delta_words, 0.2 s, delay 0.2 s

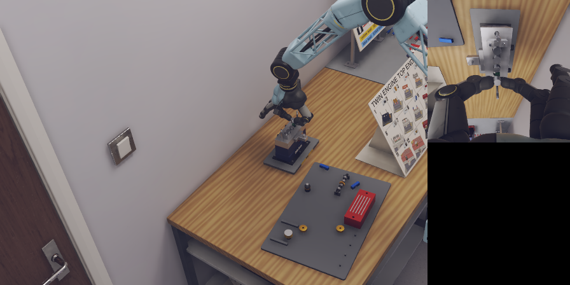R 104 1284 1579, 4 98 17, -80 -7 59, 11, tips 0 -21 158, 30 109 168, 0 13 160, -30 109 168. Camera 1424, -9 65 76, 99 14 0

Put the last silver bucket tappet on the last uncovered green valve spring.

R down 11 away 1 close 11t500502499i500499500m500495498r500500500
